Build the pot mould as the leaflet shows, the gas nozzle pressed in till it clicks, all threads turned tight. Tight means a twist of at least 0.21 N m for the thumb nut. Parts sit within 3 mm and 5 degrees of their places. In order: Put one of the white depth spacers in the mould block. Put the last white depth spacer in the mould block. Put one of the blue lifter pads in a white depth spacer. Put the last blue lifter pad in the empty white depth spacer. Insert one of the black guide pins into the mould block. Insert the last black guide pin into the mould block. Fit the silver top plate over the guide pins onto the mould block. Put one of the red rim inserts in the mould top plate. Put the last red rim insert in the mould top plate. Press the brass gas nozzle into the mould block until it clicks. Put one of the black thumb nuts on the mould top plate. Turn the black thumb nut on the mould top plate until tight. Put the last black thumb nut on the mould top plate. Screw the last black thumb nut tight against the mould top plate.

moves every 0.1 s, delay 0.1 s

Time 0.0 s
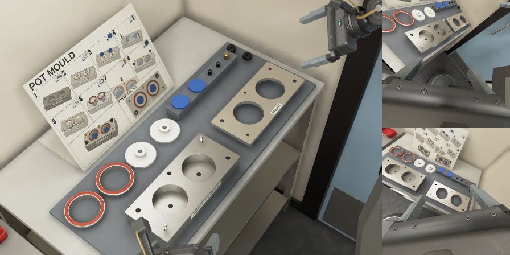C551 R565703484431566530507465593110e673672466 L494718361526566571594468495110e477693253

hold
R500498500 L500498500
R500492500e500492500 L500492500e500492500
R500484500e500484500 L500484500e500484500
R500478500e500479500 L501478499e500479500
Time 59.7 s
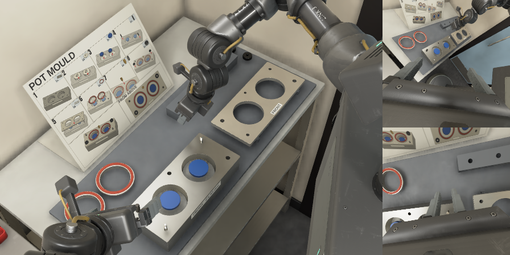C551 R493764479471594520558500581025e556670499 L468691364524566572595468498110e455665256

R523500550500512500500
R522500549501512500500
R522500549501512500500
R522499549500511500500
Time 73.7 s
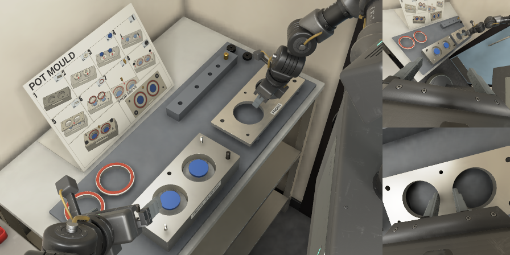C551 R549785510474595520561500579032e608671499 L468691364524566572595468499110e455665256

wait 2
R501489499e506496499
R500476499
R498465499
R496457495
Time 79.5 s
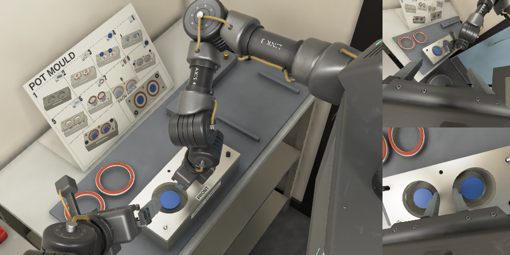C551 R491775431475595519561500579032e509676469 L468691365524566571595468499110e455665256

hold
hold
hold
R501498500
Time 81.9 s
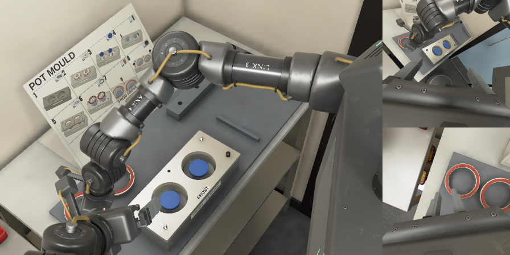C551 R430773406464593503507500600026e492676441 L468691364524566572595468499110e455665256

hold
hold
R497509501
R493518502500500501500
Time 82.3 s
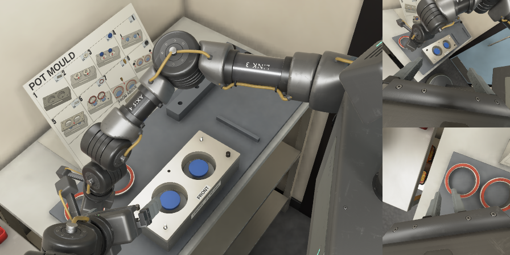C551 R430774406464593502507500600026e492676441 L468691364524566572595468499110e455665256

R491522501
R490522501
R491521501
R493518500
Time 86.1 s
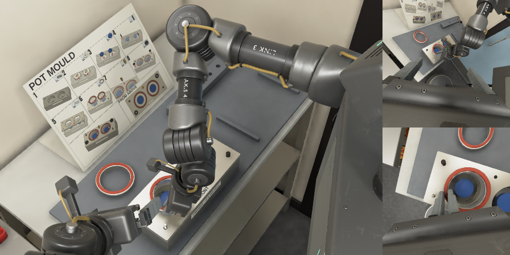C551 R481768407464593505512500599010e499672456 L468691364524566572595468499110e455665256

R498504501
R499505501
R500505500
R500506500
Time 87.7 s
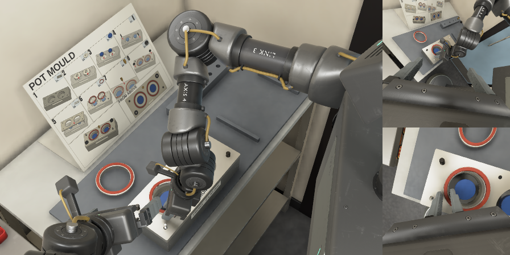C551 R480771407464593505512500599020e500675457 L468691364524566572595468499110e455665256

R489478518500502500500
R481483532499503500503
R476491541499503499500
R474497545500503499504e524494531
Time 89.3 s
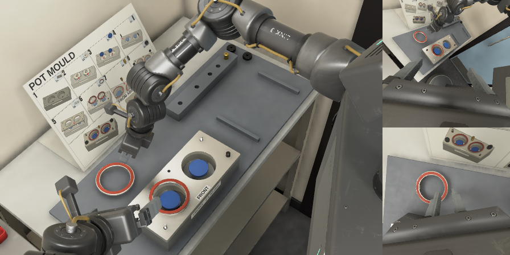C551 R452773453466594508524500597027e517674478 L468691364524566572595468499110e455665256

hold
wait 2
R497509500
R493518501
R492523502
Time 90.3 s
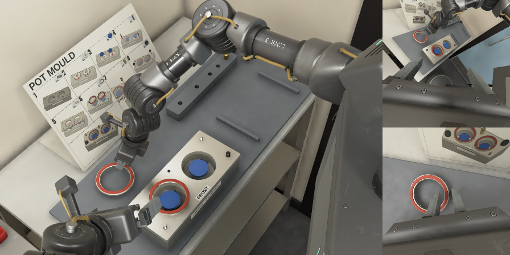C551 R447784454466594509525500597027e514681473 L468691364524566572595468499110e455665256

hold
hold
R500499500500500500473
hold
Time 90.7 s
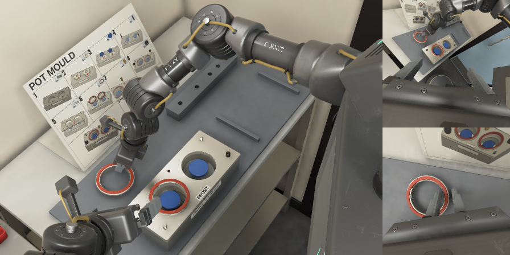C551 R447787454466594509525500597027e513683472 L468691364524566572595468499110e455665256

R500500500
hold
hold
hold
hold
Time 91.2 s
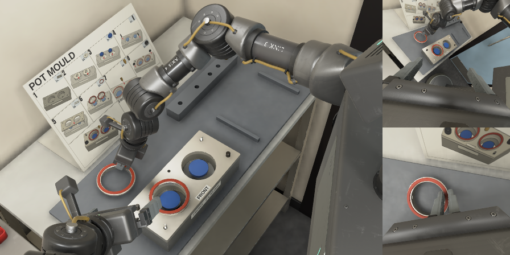C551 R446787454466594509525500597011e513683472 L468691364524566572595468499110e455665256

hold
R500488500e499489502
R501475500e501480506
R501464500499501500500e504474509
R505459500
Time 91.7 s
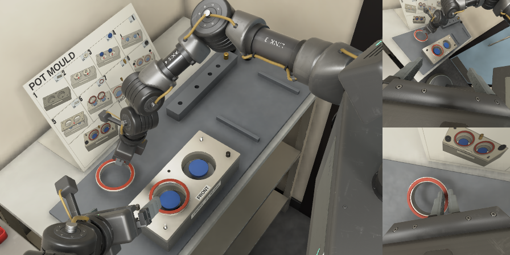C551 R447780454466594509525500597011e513679473 L468691364524566572595468499110e455665256

R517457501500503500500
R532462501500504499500
R544474501500504499500
R551488501500504500500
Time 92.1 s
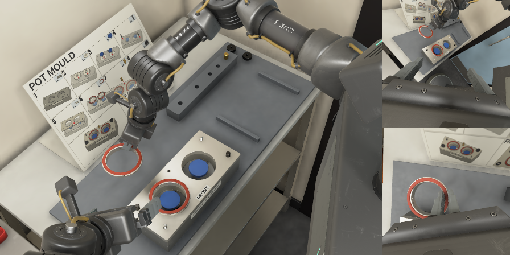C551 R456763454467594510529500596011e519668480 L468691364524566572595467498110e455665256

R555496501500504500500e529496521
R556499501500504499500e527497518
R556500500500503499500e527499517
R555501500500503500500e529502515
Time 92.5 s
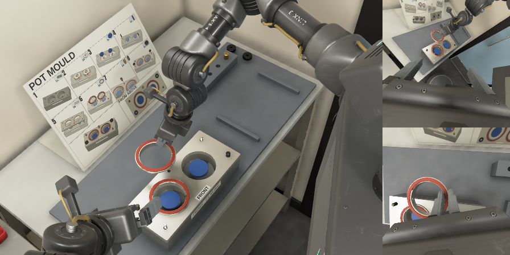C551 R480761454467594512535500594011e531665489 L468691364524566572595468498110e455665256

R555504500499503500500e530504515
R552508501499503499500
R539513501500503499500
R523517500500503500500
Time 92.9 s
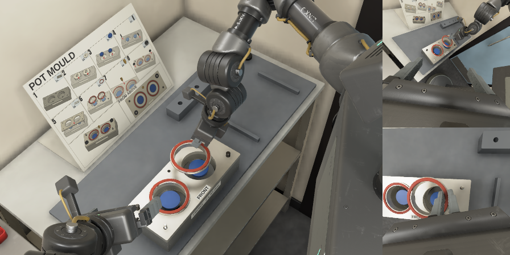C551 R502764454468594513539501592011e544667495 L468691364524566572595468498110e455665256

R510512500500502500500
R503505500
hold
hold
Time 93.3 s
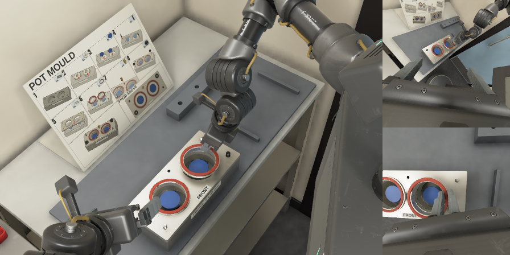C551 R506768454468594514541500591011e546671496 L468691364524566572595468499110e455665256

hold
R499501500
R498504500
R498505499
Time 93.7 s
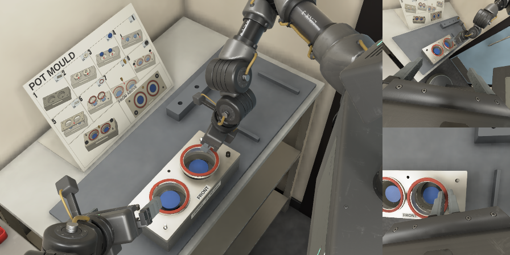C551 R506768454468594514541500591011e546671496 L468691364524566572595468499110e455665256

R499505499
R500505500
R500506500
R500505500
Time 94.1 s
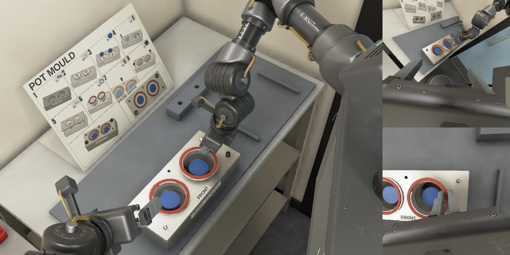C551 R505771454468594514541500591011e546673496 L468691364524566572595468499110e455665256

R500504500
hold
hold
R501500499500500500510
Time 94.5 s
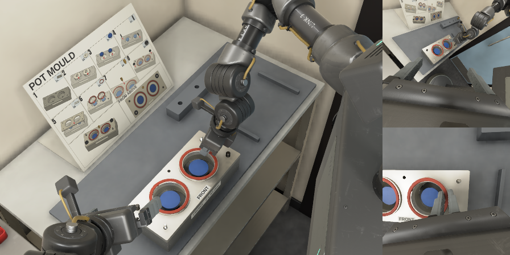C551 R505772454468594514541500591011e546674496 L468691364524566572595468499110e455665256

R501500500500500500509
hold
R500500500
R500499500
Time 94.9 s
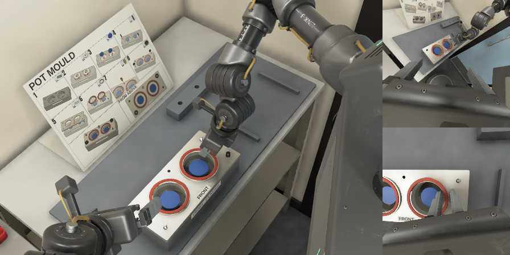C551 R505772454468594514541500591020e547674496 L468691364524566572595468499110e455665256

R500490500
R500480502500502499500
R503478514499506499500
R507481529499511498503
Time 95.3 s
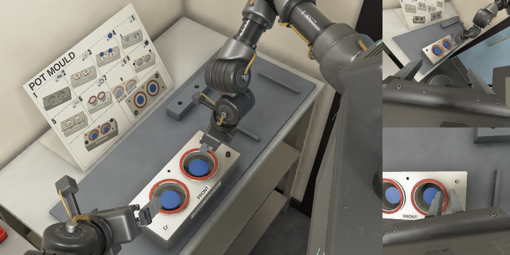C551 R505767455469594514543500590020e546671496 L468691364524566572595468499110e455665256

R510488542499512498500e539488513
R511494549499510499504e547491512
R511499551498510499500
R511500550498511498500
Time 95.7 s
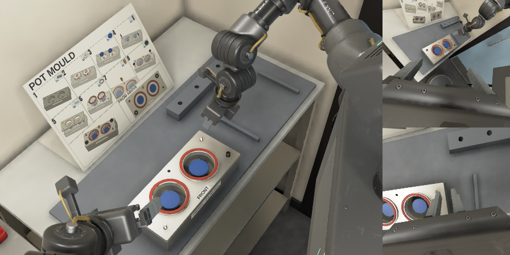C551 R510762474473595517557501582024e562666501 L468691364524566572595468498110e455665256

R511499550499511498500
R511500550499511499503
R511500551499511499500
R511500551499511499500
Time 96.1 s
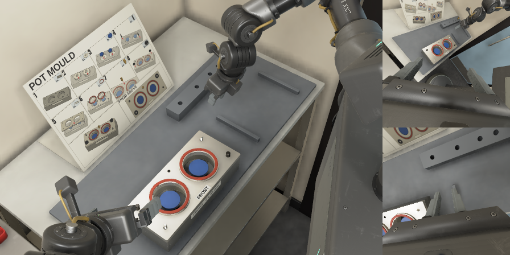C551 R515762495478596518570502572027e579667503 L468691364524566572595468499110e455665256

R511500550499511498500
R510500549499511498500
R510500549499511498500
R511500549500511499503e499498501
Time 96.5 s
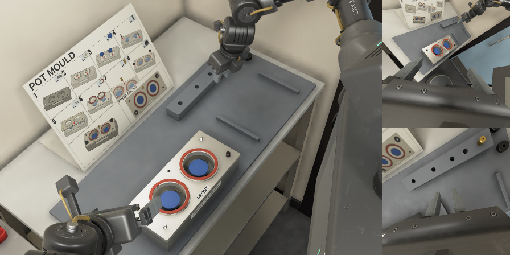C551 R520763517484597519580502560027e585668503 L468691364524566572595468499110e455665256

R511500550500510499500e495497501
R511499550499509499504
R510501550499509499500
R509503546500509499500
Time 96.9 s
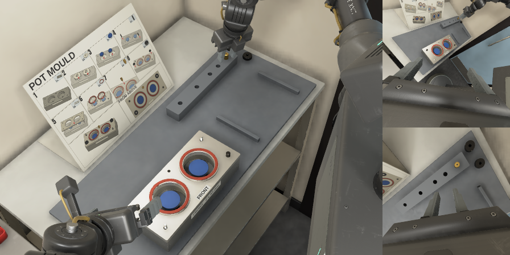C551 R525763538488597519588501547032e583667503 L468691364524566572595468499110e455665256

R506505536500509498500
R503506524499509499500
R501504513500506499500
hold
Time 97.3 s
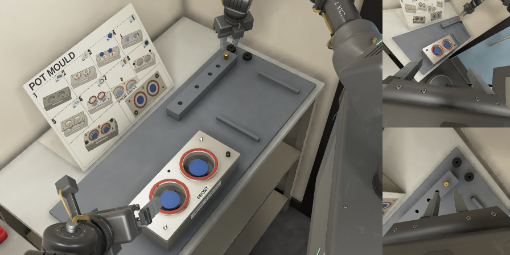C551 R527765552492598519594501535032e574669503 L468691364524566572595468499110e455665256

hold
hold
R499510501
R497520503
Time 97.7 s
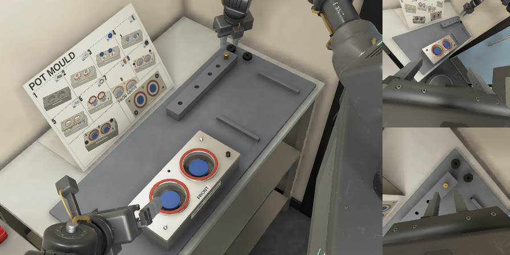C551 R527765552493598519594500535032e573669502 L468691364524566572595468499110e455665256

R497524504
R498523505500500501500
R498521504
R499518503
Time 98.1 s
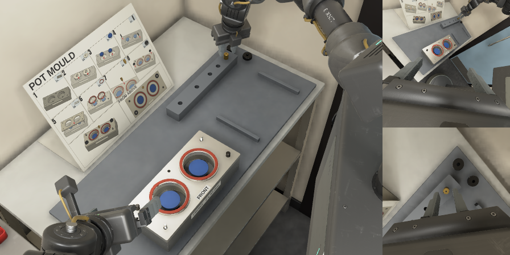C551 R526776554493598519594500535032e568674502 L468691364524566571595468499110e455665256

R499510502
R500503501
hold
R500499499500500500468
hold
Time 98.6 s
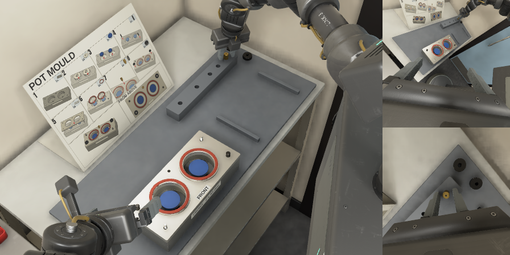C551 R526779555492598519594501535032e565678501 L468691364524566572595468499110e455665256

R500500500
hold
hold
hold
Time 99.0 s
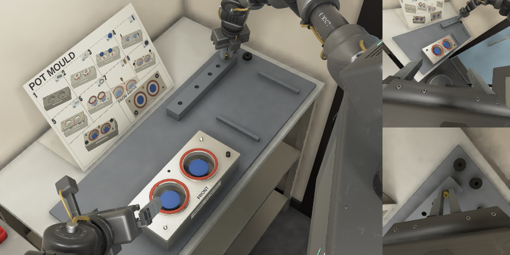C551 R526779555492598519594501535014e565678501 L468691364524566572595468499110e455665256

R500488500
R500475499
R499465496500497500500
R497462490500493499500
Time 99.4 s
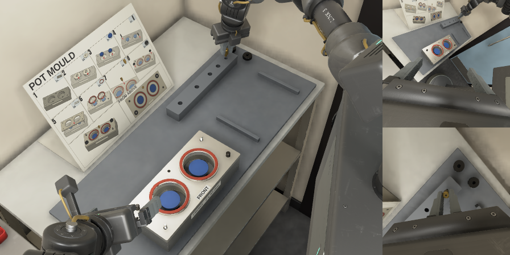C551 R526773555492598519594501535014e567674501 L468691365524566571595468499110e455665256

R491467475500490499500
R484477459500489500500
R481488450500489500500
R480495448500489500500
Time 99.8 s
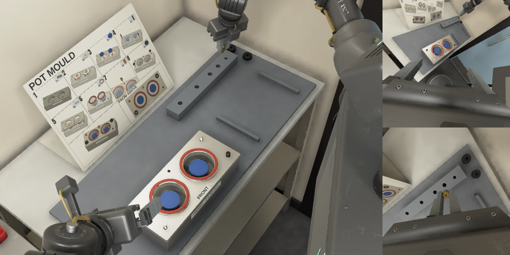C551 R521760542490598519587500549014e576667503 L468691364524566572595468498110e455665256

R481499448499489500500
R480501447499490500500
R480501447499490500500e488496499 Le500501500
R481500447499490500500
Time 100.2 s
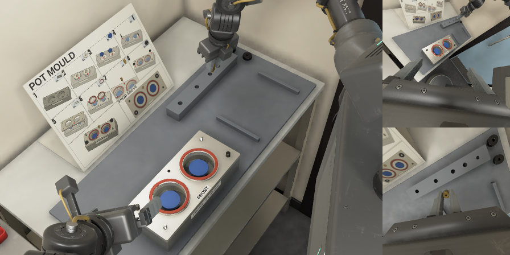C551 R512760520487598517579500562014e577667503 L468691364524566571595468499110e455665256

R481500448500490500500
R481501447500489500500
R481500447499489500500
R481500448499490500500e468497494
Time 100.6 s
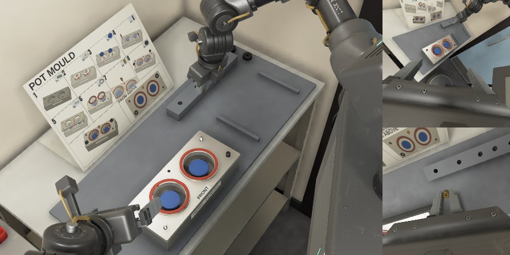C551 R504760497485598515568500573014e568666502 L468691364524566571595468499110e455665256

R481500448500490500500e463497492
R480500448500490500500e461497489
R480500447499490500500
R481500447499489500500
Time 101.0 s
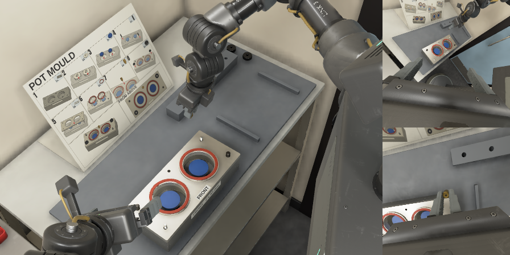C551 R495760475483598512556500583014e553664499 L468691364524566571595468499110e455666256

R482500448500489500500
R482500448500490500500
R481503448500491500500e454501473
R483507452500491500500e457503473
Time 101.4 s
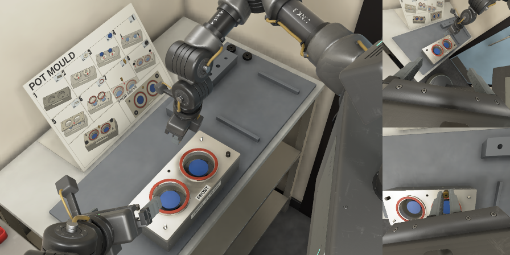C551 R486760453481598509543500590014e535665491 L468691364524566571595468499110e455666256

R487513463499490500500e470508478 Le499500500
R492517478499491500500
R496512490499494500500
hold
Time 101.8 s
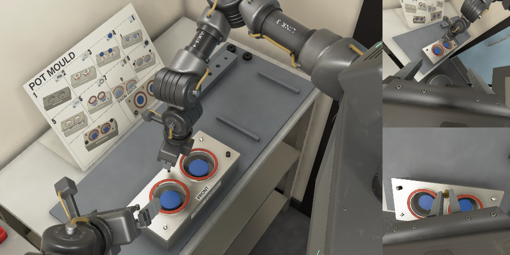C551 R481766439481598507531500595014e521668482 L468691364524566572595468499110e455666256

hold
hold
hold
hold
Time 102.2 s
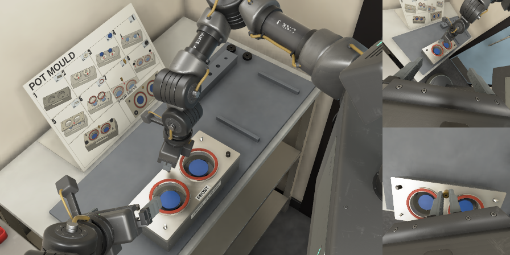C551 R481766439480598506530500595014e521669481 L468691364524566572595468499110e455666256

R501501500
R501503501
R501505501
R500506500501500500500
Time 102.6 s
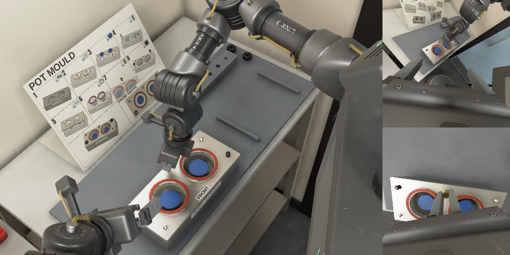C551 R481767439480598506530500595014e521669481 L468691364524566572595468499110e455666256

R500506500
R500506500
R500506500
R500507500
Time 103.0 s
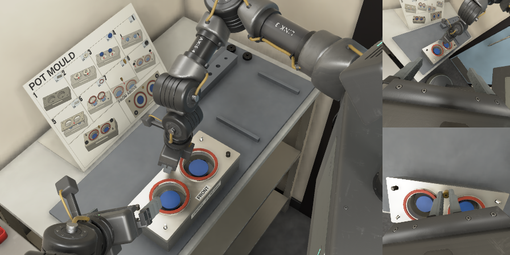C551 R481769439480598507530499595014e520671481 L468691364524566572595468499110e455666256

R500508500
R500509500
R500511500
R500512500
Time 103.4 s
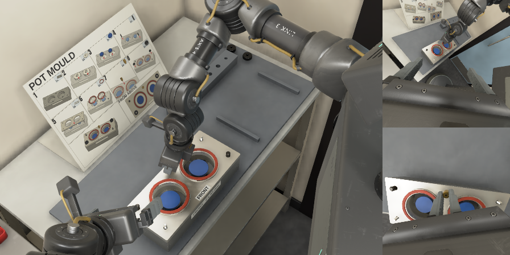C551 R481770439480598507530499595014e520672481 L469691364524566572595468498110e455666256

hold
R499501501500500500500
R499501500
hold
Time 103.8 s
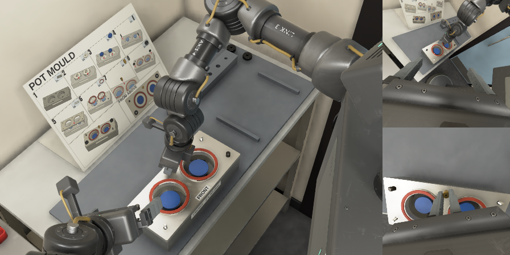C551 R481771439480598507530499595014e520672481 L468691364524566572595468499110e455666256

hold
hold
R499501500499500500500
R499500500500500500500
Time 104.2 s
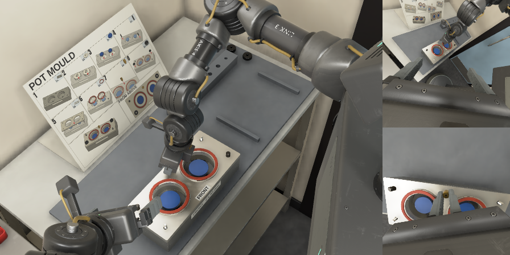C551 R481771439480598507530499595014e520672480 L468691364524566572595468499110e455666256

hold
hold
hold
R500500500
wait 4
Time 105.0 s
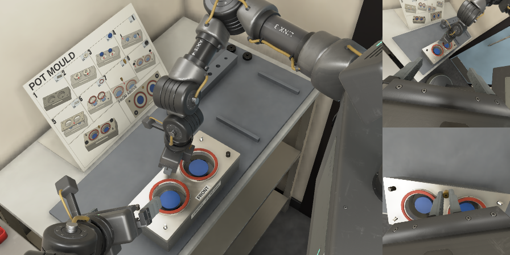C551 R481771439480598507530499595014e520672481 L468691364524566572595468499110e455666256

R500500500500500500512
hold
hold
hold
R500495500
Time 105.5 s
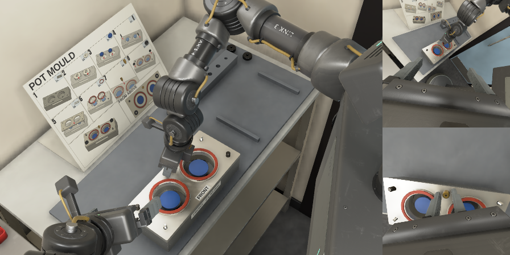C551 R481771439480598507530499595026e520672481 L468691364524566572595468499110e455666256

R500484500499501500500
R503478508499504501500
R509479525500509501503
R516486540500511501500
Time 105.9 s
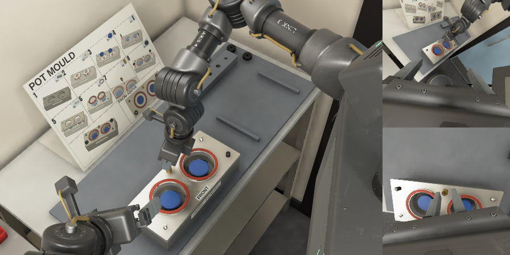C551 R482765441479598507534500594026e522669482 L468691364524566572595467498110e455666256

R519493548500510501500 L501500501
R521499551501509501500e544498525
R520501550502509501500e541499521
R520501551502510501504e543500519
